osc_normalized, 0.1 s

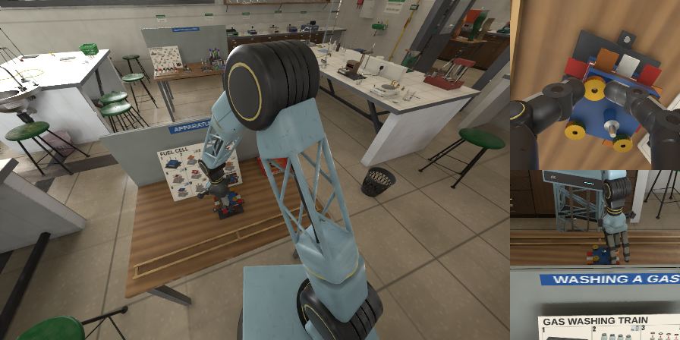R 510 355 892, 0 0 -100, 80 60 0, 19, tips 0 -22 175, 30 99 175, 0 19 177, -30 100 175. Camera 20 201 1643, 69 -2 -73, -3 -100 0

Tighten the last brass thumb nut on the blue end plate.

[0.000, 0.000, 0.000, 0.000, 0.001, -0.319, 0.89, 0.000, -0.057, 0.013, 0.000, 0.019, -0.012, 0.000, 0.081, 0.038, 0.000, 0.026, -0.012]
